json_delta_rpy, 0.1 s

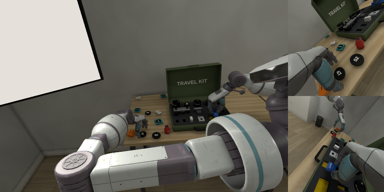R 584 -36 904, 0 0 -100, 24 97 0, 11, tips 21 34 153, 24 76 155, 9 55 79. L 604 475 843, 3 -2 -100, -85 52 -3, 77, tips 22 -10 153, 34 -107 155, 9 -107 155. Base. Camera -223 477 1601, 86 -6 -51, -15 -98 -14

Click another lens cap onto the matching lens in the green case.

{"right": {"position": {"x": -2.7, "y": 3.6, "z": -4.4}, "rotation": {"roll": 0.2, "pitch": 0.1, "yaw": 0.6}, "grip": 0.00}}
